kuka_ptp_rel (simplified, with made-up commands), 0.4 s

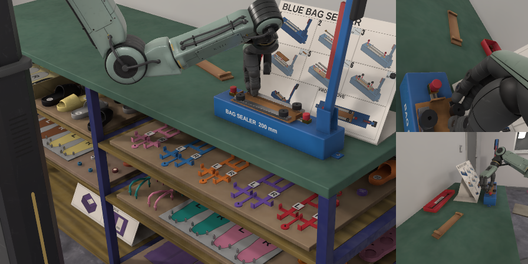R joints 42 17 94 39 -106 -76, 511 -220 90, 0 0 -100, 69 73 0, 20, tips 20 33 149, 31 73 150, 9 72 150, -14 48 80. Torso joints 716. Base. Camera -674 -1318 795, 59 66 -46, 73 -68 -5

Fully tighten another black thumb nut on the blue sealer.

PTP_REL {A1 -0.21, A2 -5.55, A3 7.90, A4 -4.04, A5 8.84, A6 15.98}
GRIP(0.0)
SET_thumb({thumb_x 1.9, thumb_y 27.3, thumb_z -9.0})
SET_index({index_x -2.8, index_y -15.9, index_z -4.9})
SET_middle({middle_x -1.6, middle_y -8.2, middle_z -6.2})
SET_ring({ring_x 0.0, ring_y 0.0, ring_z -4.1})
